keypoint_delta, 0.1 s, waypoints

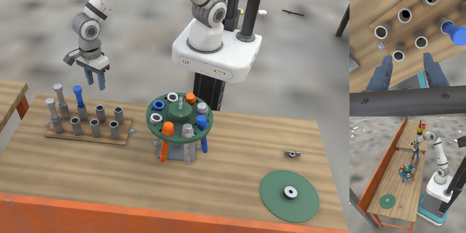R -246 759 885, 2 100 -4, -84 4 55, 45. Base. Camera 992, 3 72 69, 100 -4 0

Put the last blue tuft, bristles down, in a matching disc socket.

R451502522498501503498500503 B500500500
